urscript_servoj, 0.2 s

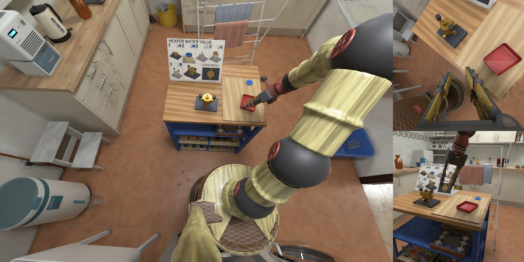R joints 27 22 13 111 37 44 88, 534 -121 215, 15 40 -91, 60 -77 -24, 36. Torso joints 308. Camera 37 188 957, 41 0 -91, 0 -100 0
servoj([0.4644, 0.3776, 0.2341, 1.9288, 0.6537, 0.7629, 1.5426])
rq_move(185)
set_torso([0.308])

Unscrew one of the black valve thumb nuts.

servoj([0.2796, 0.4308, 0.1902, 1.8721, 0.4947, 0.7133, 1.9378])
rq_move(190)
